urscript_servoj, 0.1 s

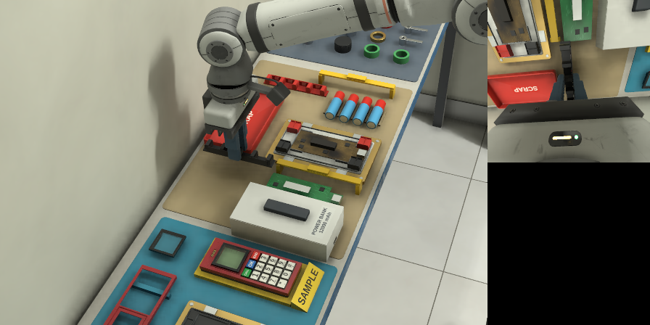R joints -10 50 57 0 73 14, 743 116 49, -1 0 -100, 9 100 0, 16. Torso joints 353. Camera 387 948 896, 28 -66 -70, -95 -32 -7
servoj([-0.1662, 0.8753, 1.0029, 0.0074, 1.2755, 0.2509])
rq_move(219)
set_torso([0.353])

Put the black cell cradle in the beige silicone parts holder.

servoj([-0.1700, 0.9390, 0.9405, 0.0082, 1.2671, 0.2545])
rq_move(255)
